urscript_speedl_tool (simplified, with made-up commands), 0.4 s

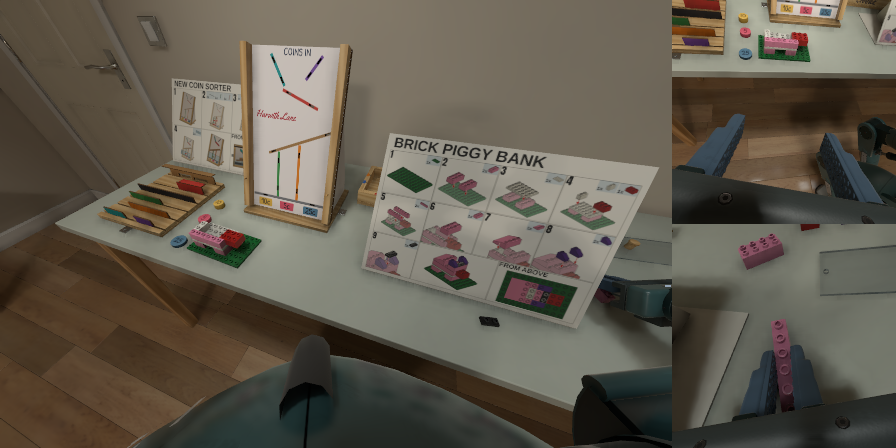R 559 417 274, -1 60 80, 100 -2 3, 14. L -487 217 74, 44 64 63, 82 1 -57, 73. Base. Head -5 43. Camera 440, 0 68 73, 100 0 0

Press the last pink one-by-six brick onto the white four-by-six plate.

right: speedl(in_tool([0.110, 0.012, -0.083, 0.08, -0.09, -0.06]), a=5)
right: rq_move(254)
left: speedl(in_tool([0.000, 0.000, 0.000, 0.00, 0.00, 0.00]), a=5)
left: rq_move(85)
set_base([0.000, 0.000, 0.000])
set_head([0.00, 0.00])
